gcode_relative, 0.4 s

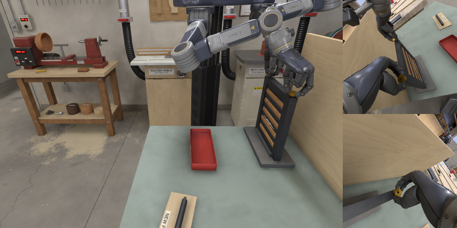R 580 -176 313, 0 0 -100, 98 21 0, 19, tips 16 28 124, 24 62 126, 7 63 125, -10 41 58, -21 40 53. L 393 -58 312, -1 0 -100, -93 38 1, 19, tips 16 -28 124, 24 -61 125, 6 -63 125, -10 -40 61, -21 -40 55. Base. Camera 944 -838 578, -78 42 -47, 48 87 -3

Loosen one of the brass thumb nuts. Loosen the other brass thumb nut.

T1 G91 G1 X-0.7 Y0.1 Z-0.1 A-0.2 B0.2 C37.8 S3.9
T1 M100 (ring) -0.4 0.8 -1.5
T2 G91 G1 X0.1 Y0.8 Z-0.7 A-0.2 B0.0 C37.7 S4.1
T2 M100 (ring) 0.2 -0.9 -2.8
T2 M100 (little) -0.3 -0.2 -1.5
